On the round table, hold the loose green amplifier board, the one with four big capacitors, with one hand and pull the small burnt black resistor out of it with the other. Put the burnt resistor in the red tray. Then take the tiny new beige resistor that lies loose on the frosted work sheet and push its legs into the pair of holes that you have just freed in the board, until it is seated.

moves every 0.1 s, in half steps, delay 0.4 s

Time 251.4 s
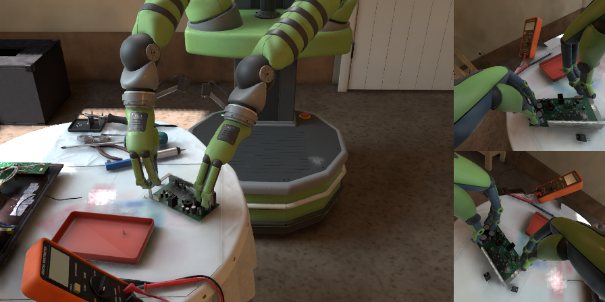C532 R462640444506599513485514402000t515533646i523544644m506544643e489534540 L489643435476597498527508596024t515480647i524444646m506439643e569556528

hold
hold
hold
hold
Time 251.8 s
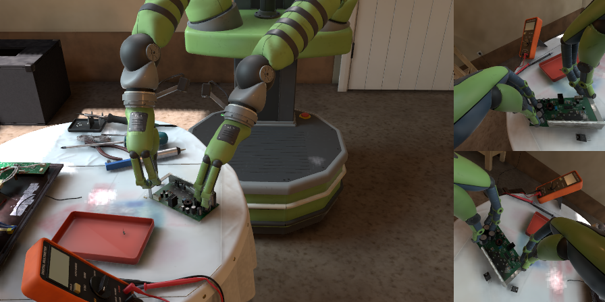C532 R462640444506599513485514402000t515533646i523544644m506544643e489534540 L489643435476597498527508596024t515480647i524444646m506439643e569556528

hold
hold
hold
hold
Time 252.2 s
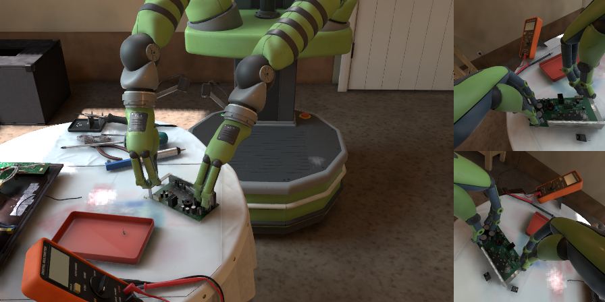C532 R462640444506599513485514402000t515533646i523544644m506544643e489534540 L489643435476597498527508596024t515480647i524444646m506439643e569556528

R498492501i499499499
R496486501t500501500i500502499m500503500
R490482500499498498500t500497500i501507500m500507500 L502500503
R486484501499496498500t500495500i501509500m500509500 L502494503
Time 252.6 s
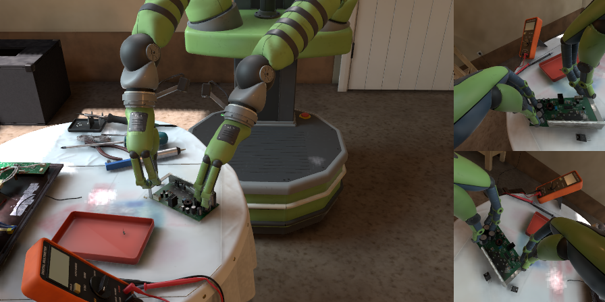C532 R462640444506599513485514402000t515533646i523544644m506544643e489534540 L489643435476597498527508596024t515480647i524444646m506439643e569556528

R480494500498492497500i499508501 L504492502
R480500500498490497500i499504500 L506488498
R480502500498490497500 L512488493
R484498499498492497500m500501500 L517490490
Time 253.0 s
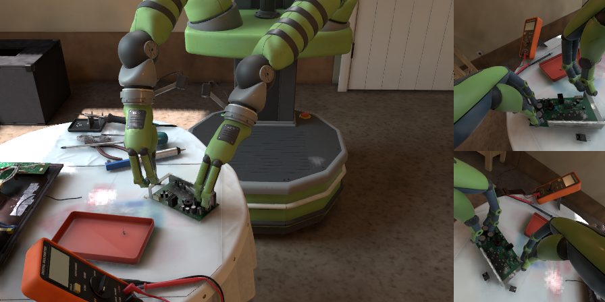C532 R460638444506599513486514402004t515531646i524550644m506550643e488533540 L490643435476597498527508596024t515480647i524444646m506439643e569556528

R490500500 L521494487
R496508501 L521496487
R501518502 L519496489
R501524502 L514496492
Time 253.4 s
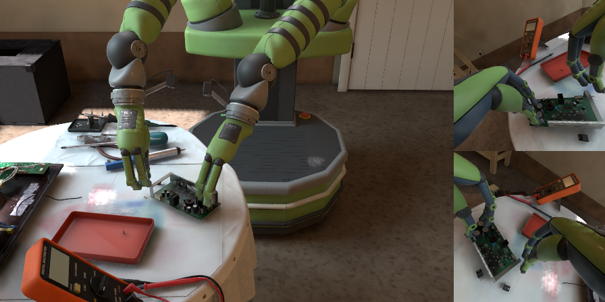C532 R457638443507599512492513401010t515528646i523554644m506554643e482533540 L491641434476597498527508596024t515480647i524444646m506439643e570556528

R501526502
R500526503 L503498500
R500522503
R500516503
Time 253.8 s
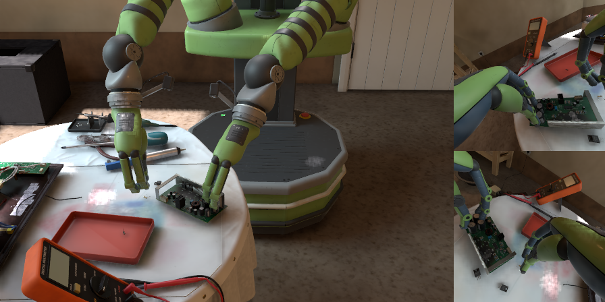C532 R456641443508599512493512401011t515528646i523554644m507554643e481534539 L494641431476597498527508596024t515480647i524444646m506439643e572557528

hold
hold
hold
R501504502
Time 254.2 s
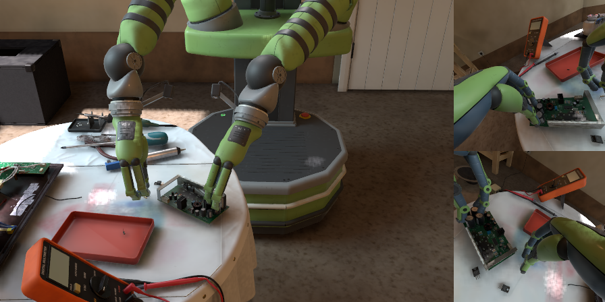C532 R456645443508599512493512401011t515528646i523554644m507554643e480537538 L494641431476597498527508596024t515480647i524444646m506439643e572557527

R503512500
R503514500
R502514499
R500508500
R501508502
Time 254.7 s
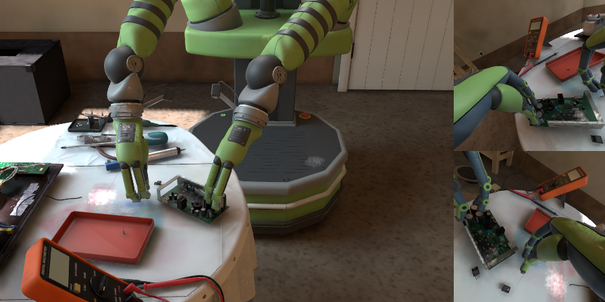C532 R456647443508599512492512401011t515528646i523554644m507554643e480537538 L494641431476597498527509596024t515480647i524444646m506439643e572557527

hold
hold
Rt500503500i500498501m500498501
Rt500505500i500496501m500496501
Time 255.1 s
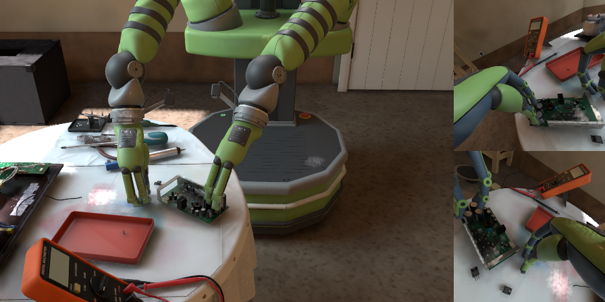C532 R457648443508599512492512401011t515528646i523553644m506554643e480539537 L494641431476597498527509596024t515480647i524444646m506439643e572557527

Ri500496500
R500502503t500504499i500495500m500495500
Rt500503499i500495500m500495500
Rt500504499m500496500
Rt500501500i500499500m499500500
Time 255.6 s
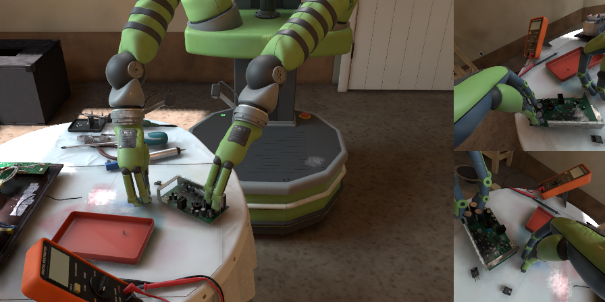C532 R457648443508599511492512401003t515532646i523550644m506550644e480539537 L494641431476597498527509596024t515480647i524444646m506439643e572557527

Rt500505500i499497498m500499499
Rt501509499i499495497m500498498
Rm500497499
Rt501509499
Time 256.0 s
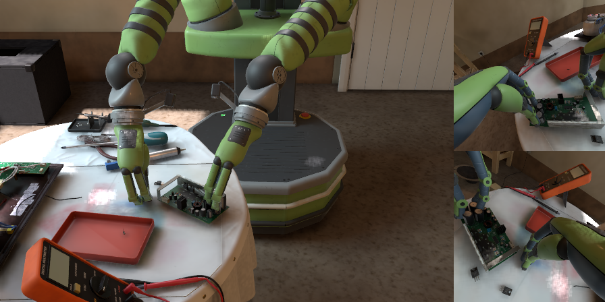C532 R457648443508599512492512401000t515534646i523546644m506546644e480539537 L494641431476597498527509596024t515480647i524444646m506439643e572557527

hold
Rt501509499i498495498
hold
hold
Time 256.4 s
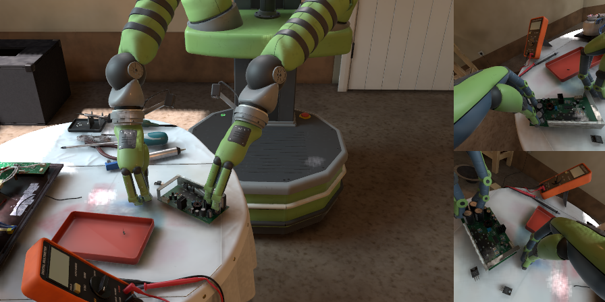C532 R457649443508599512493512401000t515536646i523545643m506546644e480539537 L494641431476597498527509596024t515480647i524444646m506439643e572557527

Rm500496499
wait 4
Rt501506500i499496499m500497499
hold
hold
R501496504
R499492506
R499484506495500504500
R496478505490500507500
R498478507481500511500t501508499i499495498
R497482510476500515500t501509499i499495497m499496498
